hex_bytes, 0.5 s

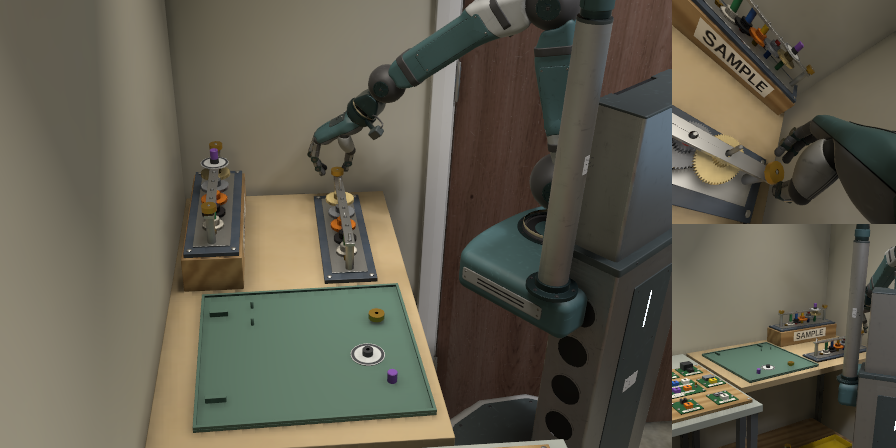R -5 751 1563, 3 99 16, -98 0 20, 30, tips 3 24 123, 24 69 125, 7 69 125. Base. Camera 1641, 0 49 87, 100 0 0

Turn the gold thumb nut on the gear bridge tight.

8097A17F4800800800AE685A8238038008008008008008007FB800802
